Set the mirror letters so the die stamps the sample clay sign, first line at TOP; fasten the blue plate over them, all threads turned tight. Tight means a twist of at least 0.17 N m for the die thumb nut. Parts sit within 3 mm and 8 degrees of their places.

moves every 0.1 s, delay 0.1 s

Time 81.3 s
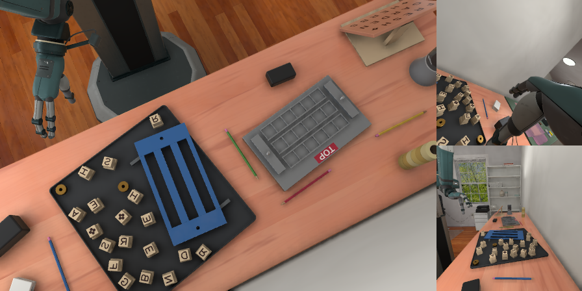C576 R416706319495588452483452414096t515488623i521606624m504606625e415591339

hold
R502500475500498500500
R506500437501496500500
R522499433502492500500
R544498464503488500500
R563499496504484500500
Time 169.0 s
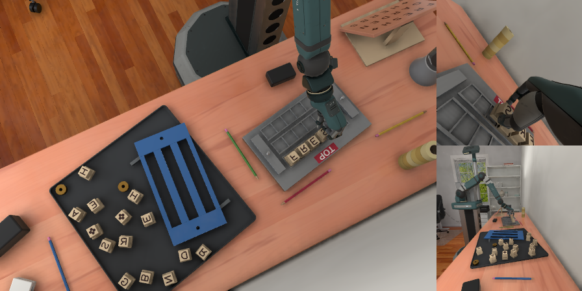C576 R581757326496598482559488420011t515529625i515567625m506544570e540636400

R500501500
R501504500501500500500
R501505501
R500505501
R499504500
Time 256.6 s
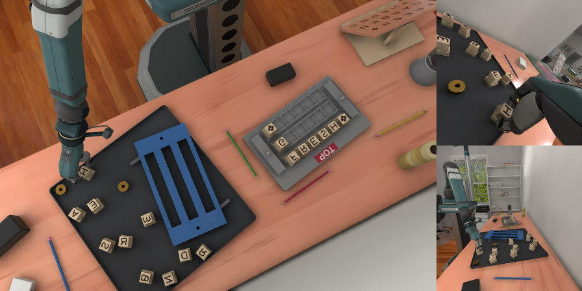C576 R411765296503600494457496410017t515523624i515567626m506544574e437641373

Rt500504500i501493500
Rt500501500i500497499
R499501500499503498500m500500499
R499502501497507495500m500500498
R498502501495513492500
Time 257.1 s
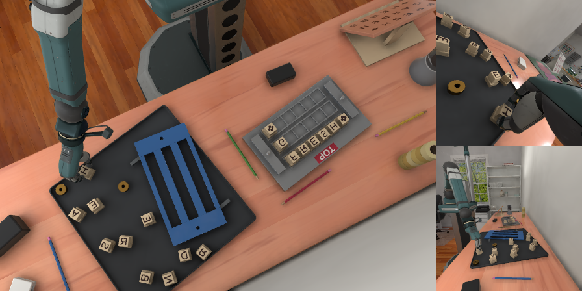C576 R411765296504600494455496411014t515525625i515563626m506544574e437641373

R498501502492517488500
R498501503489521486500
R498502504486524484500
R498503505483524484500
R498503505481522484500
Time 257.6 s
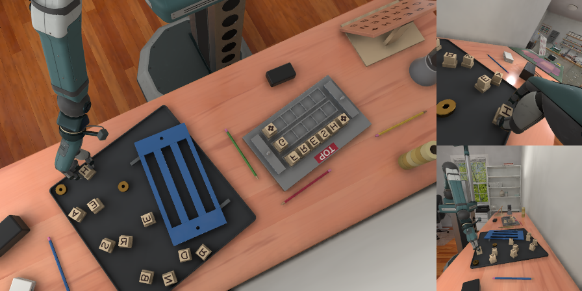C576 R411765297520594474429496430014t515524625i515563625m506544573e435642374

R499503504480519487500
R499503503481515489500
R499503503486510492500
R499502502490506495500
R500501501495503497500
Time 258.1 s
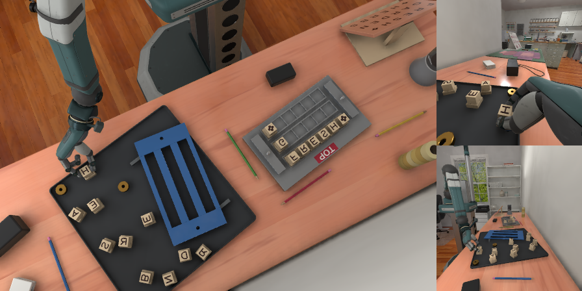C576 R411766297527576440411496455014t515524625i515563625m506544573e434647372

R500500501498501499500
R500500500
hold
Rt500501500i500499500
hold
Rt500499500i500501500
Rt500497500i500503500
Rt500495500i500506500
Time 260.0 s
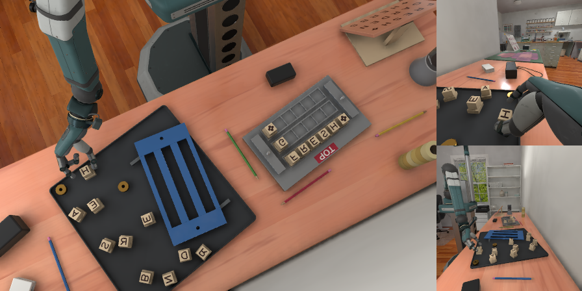C576 R411762297526576440411496455030t515515625i515577626m506544574e434643373

R501493495525475518500
R502496495524470522500
R503497495521466523500
R504499496517464525500
R505499498514463526500
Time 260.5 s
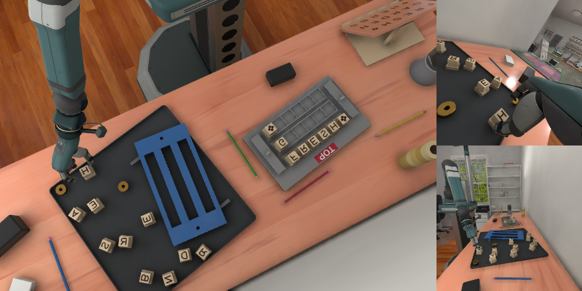C576 R411760297513598485441495419030t515515625i515577626m506544574e437637376

R505501499510463527500
R505501500505464529500
R506502501501465531500
R506502503498467532500
R505503504495472531500
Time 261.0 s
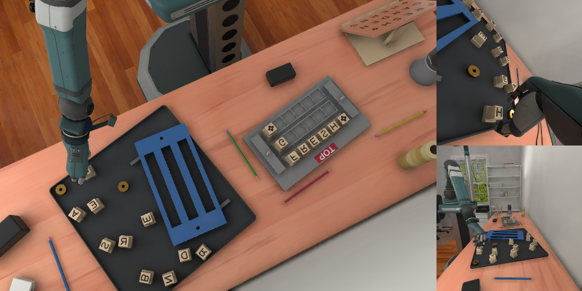C576 R412760296468594494504495400030t515515625i515577626m506544574e440637375

R504503504493478528500
R503502503493485522500
R501501502495490515500
R500501501498495508500
hold
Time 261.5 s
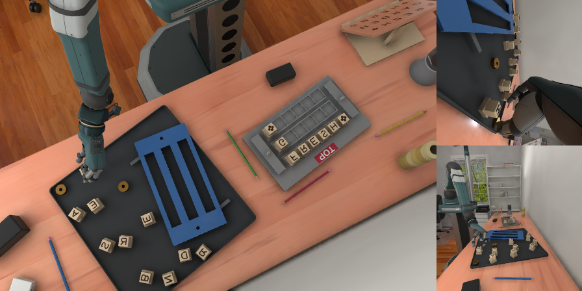C576 R412760297437571469541496409030t515515625i515577626m506544574e442640372

hold
R501502501498499502500t500506500i500495500
R502504502497497505500
R503508503496496507500t500506500i500494500
R503510503496496507500t500505500i500494500
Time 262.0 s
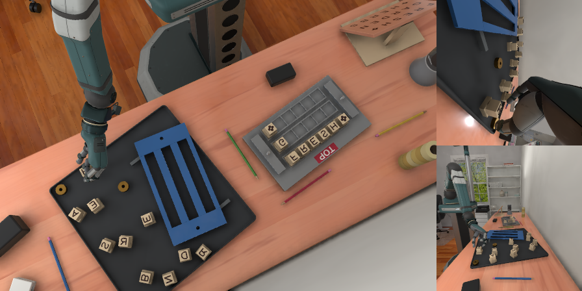C576 R413761297434567465544496410025t515519625i515574626m506544574e442642371

R502512502497498505500t500505500i500494500
R501512501499499502500t500505500i500494500
R500507500t500506500i500494500
R500503500t500506500i500494500
Rt500501500i500498500
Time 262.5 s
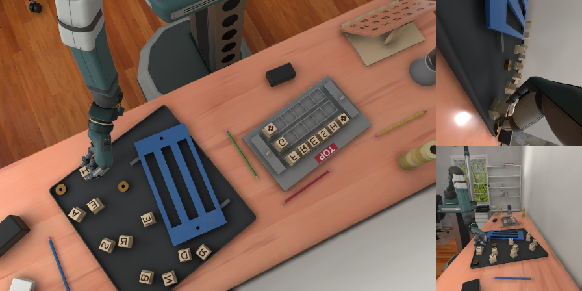C576 R413766298431560460547496412014t515526625i515566626m507544574e441648368

Rt500501499i500498499m500500499
R499500500502501497500
R499499499504504493500
R499498499506507487500m500500499
R498498498508511481500
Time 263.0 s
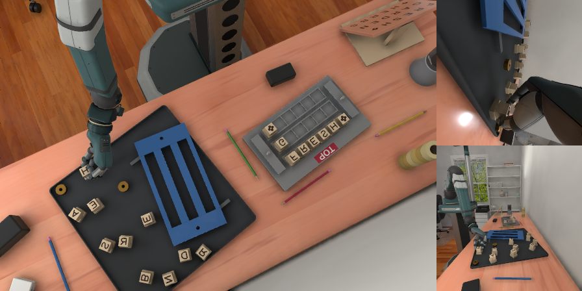C576 R413766298433564463545496411013t515526624i515565625m507544573e441646369

R497498497509515477500
R497497497508519474500
R497497497506522473500
R496498498504524474500
R496499498502525475500
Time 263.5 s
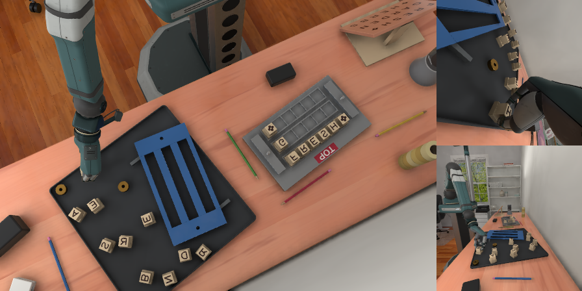C576 R413766297458590488517495402013t514526624i515565625m507544573e440641372

R496499499499526477500
R496499500497525480500
R497499500496522483500
R498500500497517488500
R498500500498511492500
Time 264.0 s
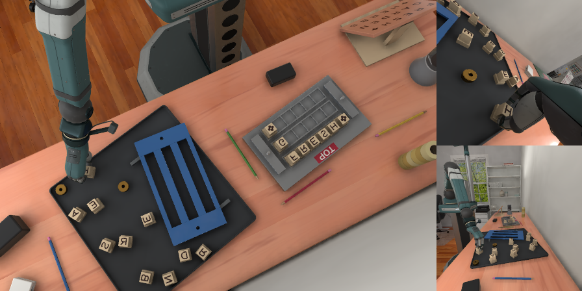C576 R412765297493600498472496404013t514526624i515565625m507544573e438641373

R499500501499506496500
R499499501
R500493501
R500484500
R500472500
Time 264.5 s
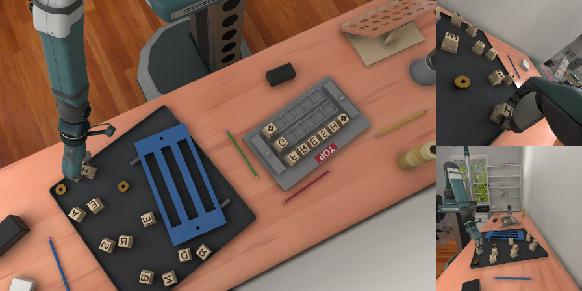C576 R412765297500600496462497408013t515526624i515565625m507544573e438640374

R502464500500499500500
R511461500500497501500
R523462500500495501500
R537464500501492501500
R546464500501489501500
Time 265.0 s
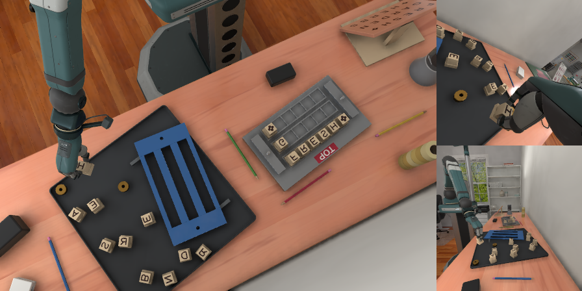C576 R417748297499600496466496406013t515526624i515565625m507544573e442628381

R553466500502488502500
R556467500502487502500
R558468499501486502500
R559469499501486502500
R560470500501486501500
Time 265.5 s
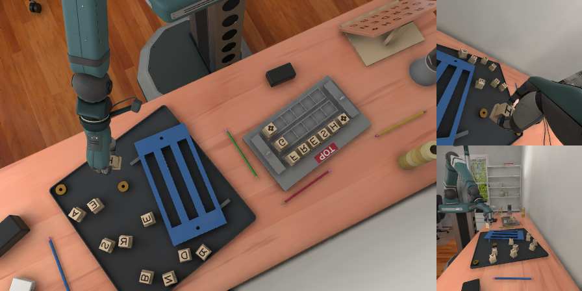C576 R442730297496600497486497401013t515526624i515565625m507544573e455617390

R560470500501486501500
R556472500501487501500
R549476500501489501500
R536482500500491501500
R525488500500494501500
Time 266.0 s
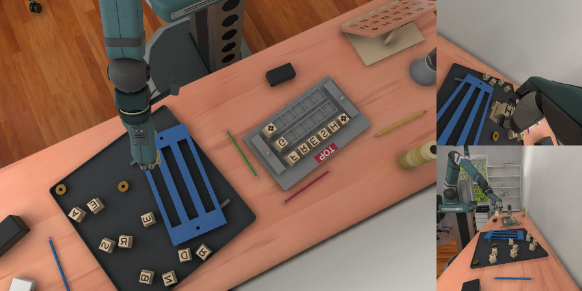C576 R469716298494600498509498400013t515526624i515565625m507544573e465610397

R514493500
hold
hold
hold
R500500500500500500500 B499500500
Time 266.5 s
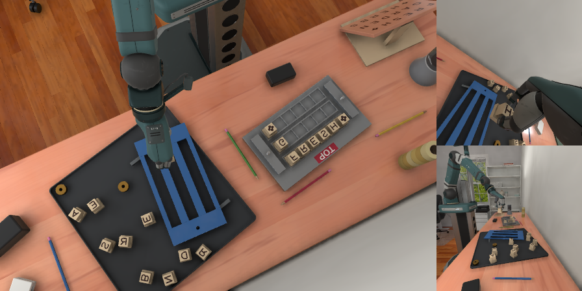C576 R476713298493600497515498401013t515526624i515565625m507544573e467609399

B491500500
R500500500 B477500500
B460500500
B448500500
B443500499
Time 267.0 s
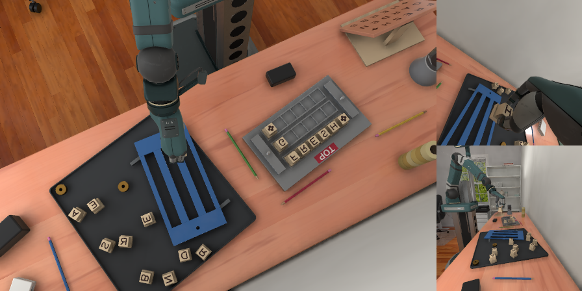C576 R485713302493600498515499401013t515526624i515565625m507544573e474610402

B445500499
B453500499
B466500500
B483500500
hold
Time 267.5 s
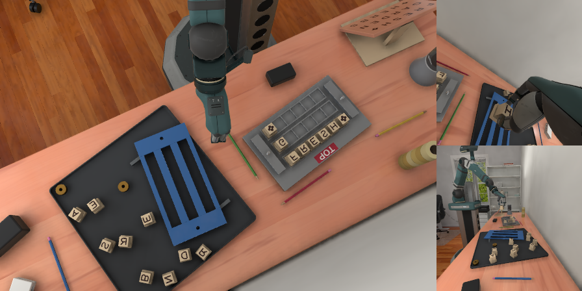C576 R507713313493600497515498401013t515526624i515565625m507544573e497610414

hold
hold
hold
hold
hold
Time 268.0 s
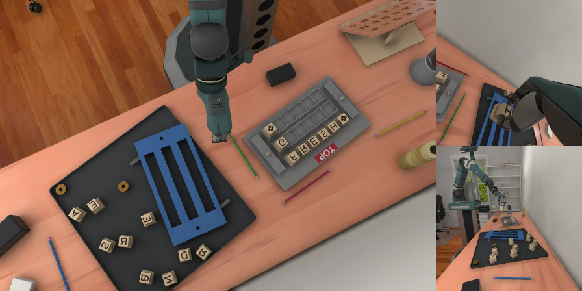C576 R506713313493600497515498401013t515526624i515565625m507544573e498610414

hold
hold
R506503503500499500500t501504500m500499499
R513508506499497500500t501504499i500497499m500499498
R523514511498495500500
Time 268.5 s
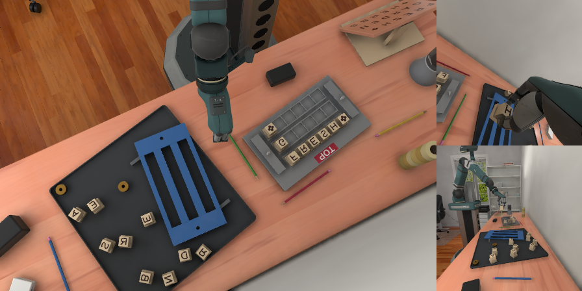C576 R508714314493600497516498401013t515527625i515565625m507544572e498610414

R532520516498493500500t501504499m500500498
R541525520498490500500
R547528523497489500500m500500498
R550530524497488500500
R550531524497488500500
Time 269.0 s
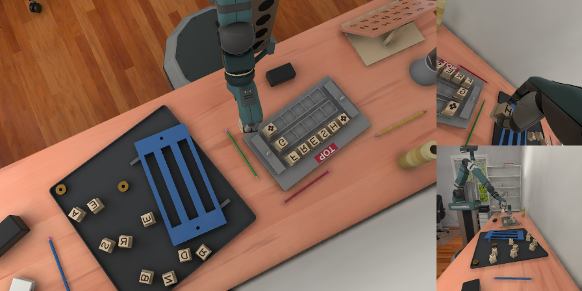C576 R526725323494599492530494405012t516527624i515565625m507543570e504611413

R548532523497489499500
R544533521497490499500
R537533518498491499500
R530534514499493499500
R520536509499496499500t499503499i501496499
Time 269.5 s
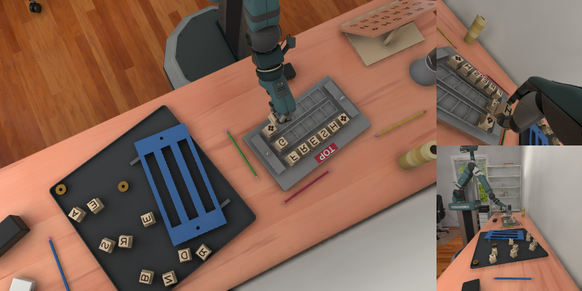C576 R547742332496599486547490412012t516527624i515565625m507543569e514617407

R511537505499498500500
R504531502500499500500
R501522501
R500511501
hold
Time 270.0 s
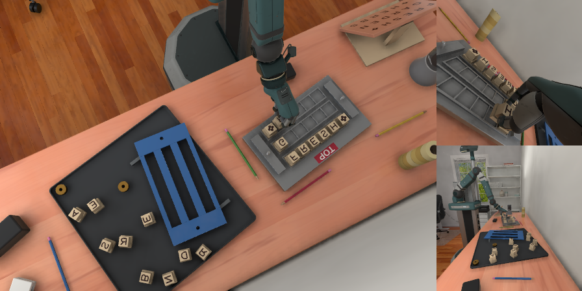C576 R551757334496599486550490414012t515527624i516565625m507543569e521627398

hold
hold
R501504499
R501508499501500501500
R501508499
R500505500
